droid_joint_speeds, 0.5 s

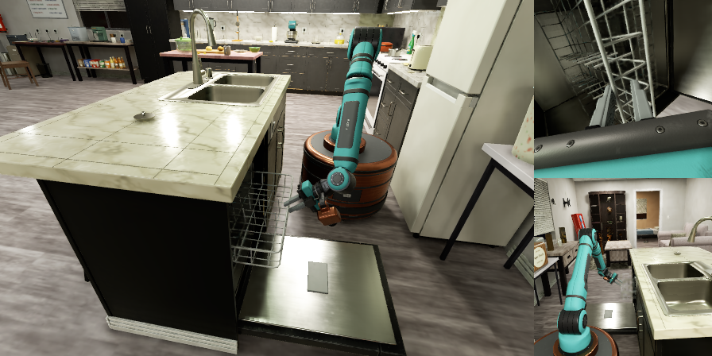R joints -39 41 101 -68 57 43, 808 387 513, 57 -54 -62, -45 43 -78, 23. Camera 1331 1000 1131, -48 -71 -52, -83 55 2

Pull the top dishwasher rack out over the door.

[-0.24, 0.00, 0.01, 0.15, 0.13, 0.08, 1.00]
